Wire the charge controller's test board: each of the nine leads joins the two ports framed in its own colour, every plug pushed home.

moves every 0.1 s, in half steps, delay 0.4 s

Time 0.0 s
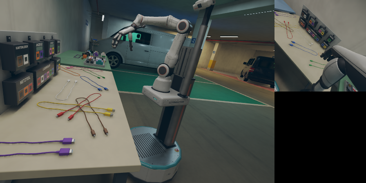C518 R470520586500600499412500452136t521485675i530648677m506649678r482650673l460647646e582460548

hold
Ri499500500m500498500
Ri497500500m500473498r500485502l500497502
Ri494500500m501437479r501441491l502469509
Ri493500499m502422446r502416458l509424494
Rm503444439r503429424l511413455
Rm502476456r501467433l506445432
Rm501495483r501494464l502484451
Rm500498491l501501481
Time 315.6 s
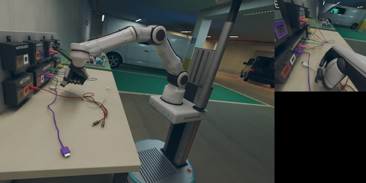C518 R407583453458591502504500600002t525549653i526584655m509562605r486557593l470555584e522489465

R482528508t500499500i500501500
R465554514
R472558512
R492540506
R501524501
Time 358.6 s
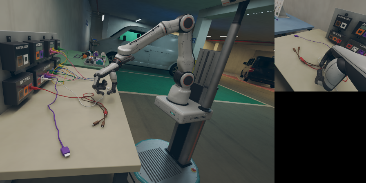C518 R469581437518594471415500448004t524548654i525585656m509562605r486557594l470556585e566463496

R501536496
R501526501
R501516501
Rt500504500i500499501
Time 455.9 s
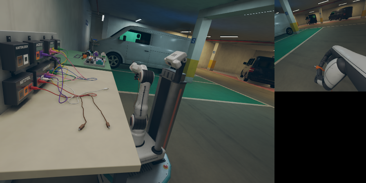C518 R520601664478572566595500532000t527550654i526578657m509564588r485562579l468559572e527559505

R478398488514492508500i504482489
R477398487516492507500
R475400482516490507500
R475402480516490507500
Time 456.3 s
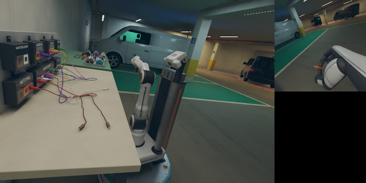C518 R515579663470564571592500540000t527551654i526578657m509564588r485562579l468559572e528558501

R475404480514492508500
R474404478514492508500
R474404475514492508500
R472404474514492508500
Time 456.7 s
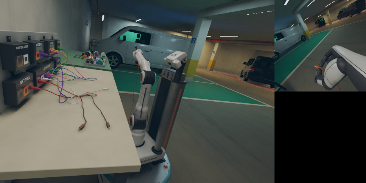C518 R511559661463555575589500545000t527551654i526578657m509564588r485562579l468559572e528558499

R474406473516492509500
R474406473516492509500
R472406471516492509500
R472408471514494511500
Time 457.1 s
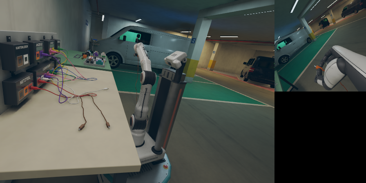C518 R504534656455543578586500550000t527551654i526578657m509564588r485562579l468559572e529558498

R477422475512496508500
R481442482510496507500
R490466490507496504500
hold
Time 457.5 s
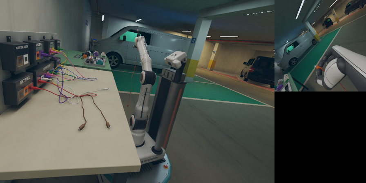C518 R498515651449533579584500555000t527551654i526578657m509564588r485562579l468559572e528558499

hold
hold
hold
hold
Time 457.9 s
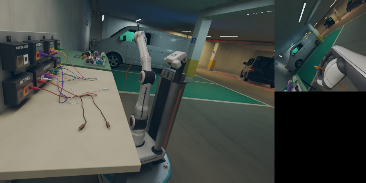C518 R494502647445525580582500557000t527551654i526578657m509564588r485562579l468559572e527559502

hold
R498500496
hold
hold
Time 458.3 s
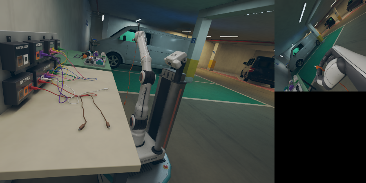C518 R494502647445524580582500557000t527551654i526578657m509564588r485562579l468559572e528558501

hold
hold
hold
hold
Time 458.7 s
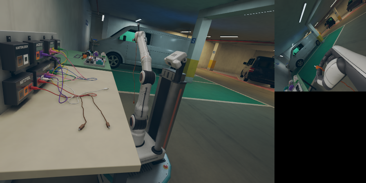C518 R494502647445524580582500557000t527551654i526578657m509564588r485562579l468559572e528558501

hold
Rt502519490
hold
hold
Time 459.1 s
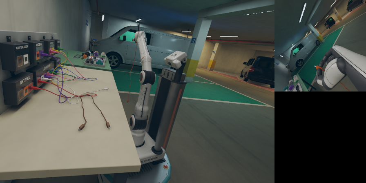C518 R494502647445524580582500557000t527551654i526578657m509564588r485562579l468559572e528558501

hold
hold
hold
hold
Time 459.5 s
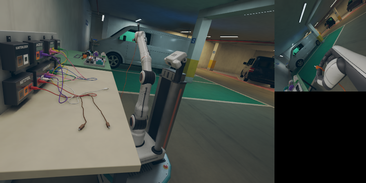C518 R494502647445524580582500557000t527551654i526578657m509564588r485562579l468559572e528558501

hold
hold
hold
hold
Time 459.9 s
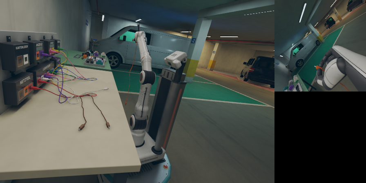C518 R494502647445524580582500557000t527551654i526578657m509564588r485562579l468559572e528558501

hold
hold
hold
hold
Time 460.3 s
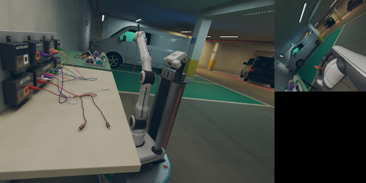C518 R494502647445524580582500557000t527551654i526578657m509564588r485562579l468559572e528558501

hold
hold
hold
hold
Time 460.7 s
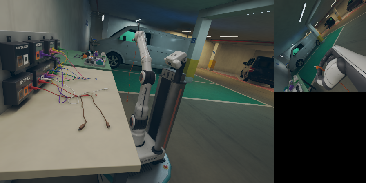C518 R494502647445524580582500557000t527551654i526578657m509564588r485562579l468559572e528558501

hold
hold
hold
hold
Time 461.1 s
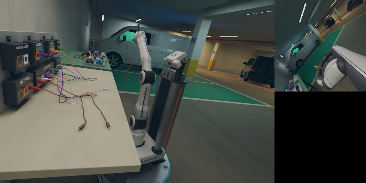C518 R494502647445524580582500557000t527551654i526578657m509564588r485562579l468559572e528558501

hold
hold
Rt501520490
hold
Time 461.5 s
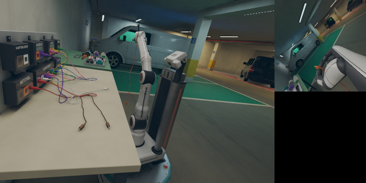C518 R494502647445524580582500557000t527551654i526578657m509564588r485562579l468559572e528558501

hold
hold
hold
hold
